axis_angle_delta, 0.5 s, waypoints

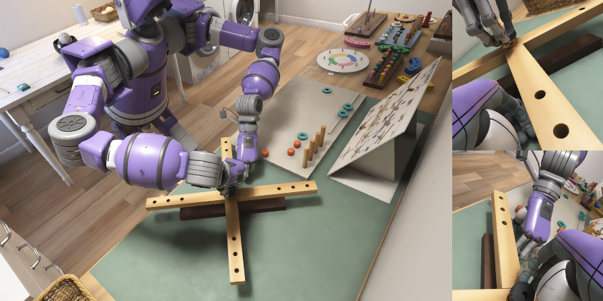R 535 -189 110, 0 0 -100, -14 99 0, 25, tips 16 27 124, 24 68 125, 6 67 125, -10 42 56. L 470 -58 19, -13 -11 -98, -65 76 0, 20, tips 15 -29 124, 23 -64 125, 6 -65 125, -10 -40 66. Base. Camera 876 -542 736, -49 52 -70, 79 61 -10

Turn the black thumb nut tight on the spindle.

right position: 0.1 0.1 -0.3; rotation: 0.01 -0.01 -1.00 48.7; gripper: 1.0; thumb: 0.2 2.8 -1.0; index: -0.3 -1.5 -0.4; middle: 0.0 -1.2 -0.4; ring: 0.0 0.0 -0.1
left position: 0.0 0.0 0.0; gripper: 2.0; thumb: 0.0 0.0 0.0; index: 0.0 0.0 0.0; middle: 0.0 0.1 0.0; ring: 0.0 0.0 0.0
base: 0.0 0.0 0.0
